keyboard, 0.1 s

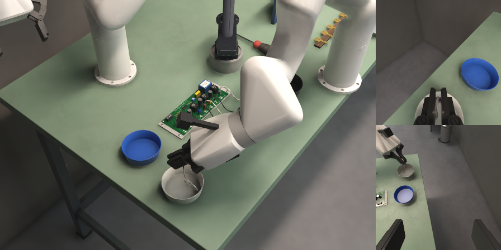R -357 569 748, 38 71 -59, -80 -7 -60, 89. L -33 777 600, -81 58 -1, -1 0 100, 7. Camera 897, -2 74 67, 100 2 0

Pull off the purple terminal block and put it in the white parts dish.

L> d1 f16 w1 x7
